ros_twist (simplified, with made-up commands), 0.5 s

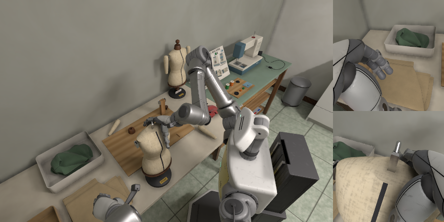R 463 -12 366, 27 31 -91, 79 -61 3, 104, tips 7 -28 125, 25 136 117, 7 129 126, -12 129 121. L 523 301 357, 0 -42 -91, -100 -1 0, 61, tips 12 -13 134, 25 -89 135, 7 -89 136, -11 -44 71. Base. Camera 260 516 1063, 19 -70 -69, -97 -24 -3

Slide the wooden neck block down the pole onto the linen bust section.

right_twist: {linear: {x: -0.051, y: -0.059, z: 0.113}, angular: {x: 0.00, y: 0.00, z: 0.00}}
right_gripper: {position: 0.104}
right_thumb: {thumb_x: 0.000, thumb_y: -0.001, thumb_z: 0.000}
right_index: {index_x: 0.000, index_y: -0.009, index_z: 0.007}
right_middle: {middle_x: 0.000, middle_y: 0.000, middle_z: 0.000}
right_ring: {ring_x: 0.000, ring_y: 0.000, ring_z: 0.000}
left_twist: {linear: {x: 0.000, y: 0.000, z: 0.000}, angular: {x: 0.00, y: 0.00, z: 0.00}}
left_gripper: {position: 0.061}
left_thumb: {thumb_x: 0.000, thumb_y: 0.000, thumb_z: 0.000}
left_index: {index_x: 0.000, index_y: 0.000, index_z: 0.000}
left_middle: {middle_x: 0.000, middle_y: 0.000, middle_z: 0.000}
left_ring: {ring_x: 0.000, ring_y: 0.000, ring_z: 0.000}
cmd_vel: {linear: {x: 0.000, y: 0.000}, angular: {z: 0.000}}
